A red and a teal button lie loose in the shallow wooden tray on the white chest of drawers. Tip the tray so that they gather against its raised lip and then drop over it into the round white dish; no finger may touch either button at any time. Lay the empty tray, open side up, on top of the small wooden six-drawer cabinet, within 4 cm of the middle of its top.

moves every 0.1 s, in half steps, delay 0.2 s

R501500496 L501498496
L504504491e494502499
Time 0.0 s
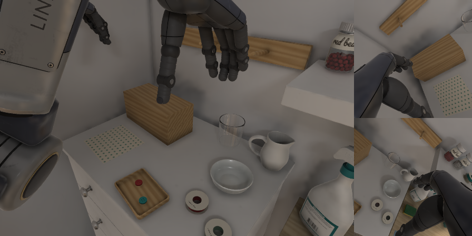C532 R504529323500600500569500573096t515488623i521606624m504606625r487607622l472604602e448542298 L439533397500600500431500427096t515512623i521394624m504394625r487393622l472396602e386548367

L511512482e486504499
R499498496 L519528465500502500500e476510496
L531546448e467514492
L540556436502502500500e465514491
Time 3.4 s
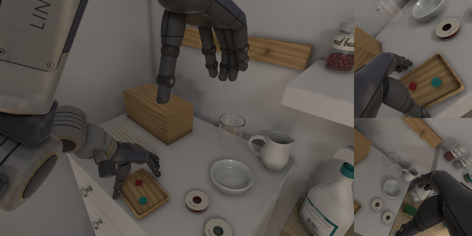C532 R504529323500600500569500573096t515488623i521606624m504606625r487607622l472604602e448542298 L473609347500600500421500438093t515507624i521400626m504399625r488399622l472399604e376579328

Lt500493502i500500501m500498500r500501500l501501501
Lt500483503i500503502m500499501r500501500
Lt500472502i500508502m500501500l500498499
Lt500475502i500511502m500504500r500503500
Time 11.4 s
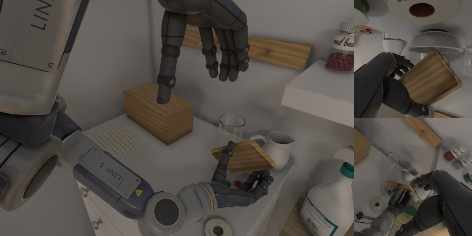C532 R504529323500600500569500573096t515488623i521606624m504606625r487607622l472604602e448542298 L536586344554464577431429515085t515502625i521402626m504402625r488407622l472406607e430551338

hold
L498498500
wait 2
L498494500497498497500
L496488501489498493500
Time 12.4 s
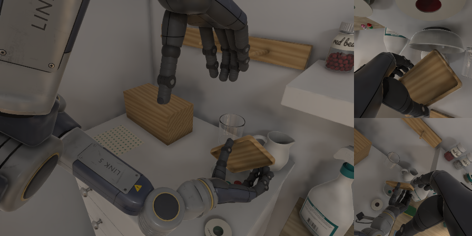C532 R504529323500600500569500573096t515488623i521606624m504606625r487607622l472604602e448542298 L535583345550470582427435521085t515502625i521402626m504402625r488407622l472406607e428551341

L479460528466490488500e478494532
L476462531468490488500
L473462537468488488500
L470466540467488490500
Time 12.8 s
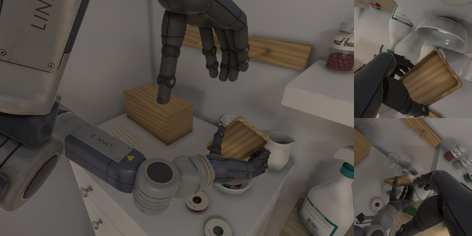C532 R504529323500600500569500573096t515488623i521606624m504606625r487607622l472604602e448542298 L531576351542488590419450531085t516502625i521402626m504402625r488407622l472406607e422551348

L468468546467488490500
L465470549467486490500
L462472553467484490500
L460474556469484492500e468498523
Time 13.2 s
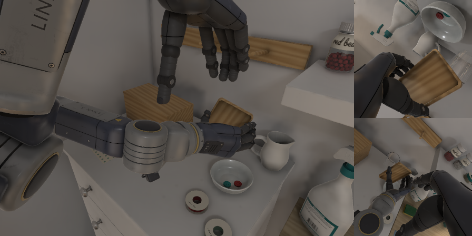C532 R504529323500600500569500573096t515488623i521606624m504606625r487607622l472604602e448542298 L524569361533509594413465534085t516502625i521402626m504402625r488407622l472406607e414552354

L459478558469482492500e468494523
L459480560469482492500
L458482562469482492500
L456486561469480492500
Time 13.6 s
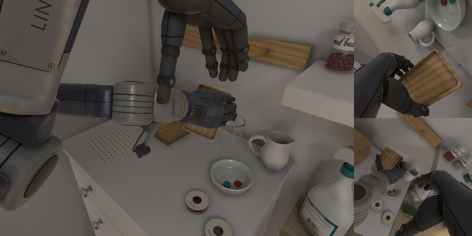C532 R504529323500600500569500573096t515488623i521606624m504606625r487607622l472604602e448542298 L515565374522531593407479529085t516502625i521402626m504402625r488407622l472406607e406551359

L456488561470480495500
L458490562470480495500
L458492562471480493500
L459496560471478493500
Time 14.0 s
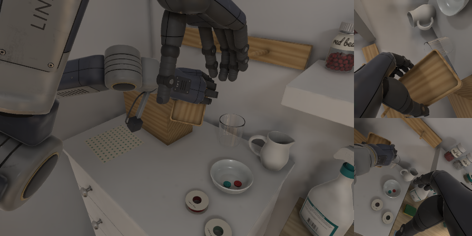C532 R504529323500600500569500573096t515488623i521606624m504606625r487607622l472604602e448542298 L505563388511551585402490519085t516502625i521402626m504402625r488407622l472406607e400551361

L461498558471478493500e485490513
L461500556471478493500t500480501i499515502m501507501r500501500
L462500554473478493500
L465502551473476493500
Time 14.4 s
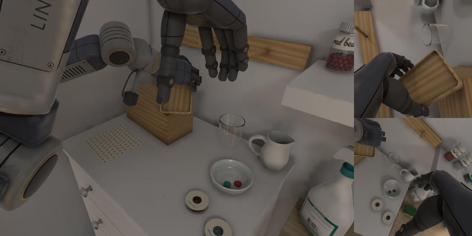C532 R504529323500600500569500573096t515488623i521606624m504606625r487607622l472604602e448542298 L495564403501571570400499502085t516502625i521402626m504402626r488407622l472406607e396550363

L468506548473476493500m500507500r500499500
L471508544473476493500
L471508542473476491500
L474510539475476492500
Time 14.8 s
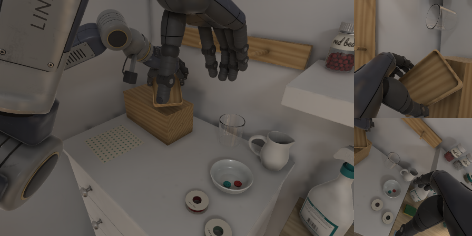C532 R504529323500600500569500573096t515488623i521606624m504606625r487607622l472604602e448542298 L488566412494583555401503485085t515502625i521402626m504402626r488407622l472406607e395549364

L475512535475476492500
L478512532476474490500r500501500
L481514528476474490500
L484516523478474490500
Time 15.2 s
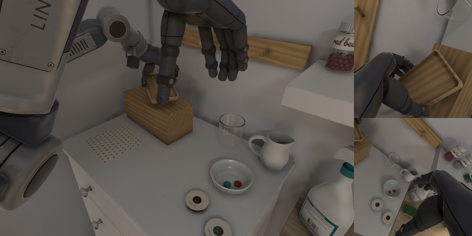C532 R504529323500600500569500573096t515488623i521606624m504606625r487607622l472604602e448542298 L481569422492594533407504463085t515502625i521403626m504402626r488406622l472406607e395548365

L485518519478474490500
L487520518478474490500t499480501r500499500
L490520514478474490500
L492522508478474488500
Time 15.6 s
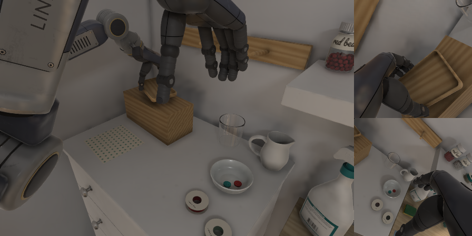C532 R504529323500600500569500573096t515488623i521606624m504606625r487607622l472604602e448542298 L478574426494599515415503447085t515502625i521403626m504402626r488407622l472406607e397547365

L495522505485480492500i499514502r500501500e502498500
L496522501491488496500
L496512499
L499506498t501479501r500500501
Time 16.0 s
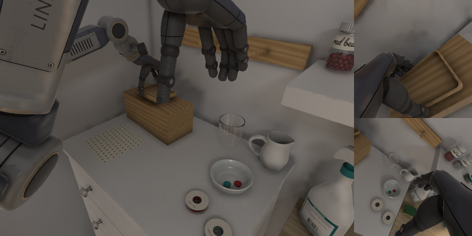C532 R504529323500600500569500573096t515488623i521606624m504606625r487607622l472604602e448542298 L477579428499600500426499433085t514502625i521403626m504402626r488406621l472406607e397547365

L499506498
hold
Lt502480501i499513501m500506500r500503501
R500500498 L499502498
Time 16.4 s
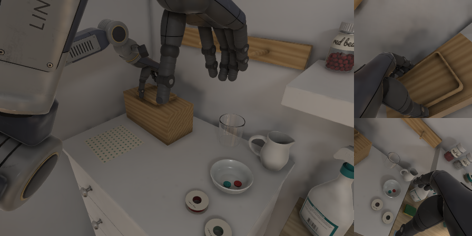C532 R504529323500600500569500573096t515488623i521606624m504606625r487607622l472604602e448542298 L477580428500600500426500433085t514502625i521403626m504402626r488405622l472406607e397548365

Lt501484501i499510501m500504500r500502500l500499500
L497502497t500495501i500503501m500501500r500501500
Lt499500500i500499500m500499500r500499500
Lt499502500m500498500r500498500l500498499
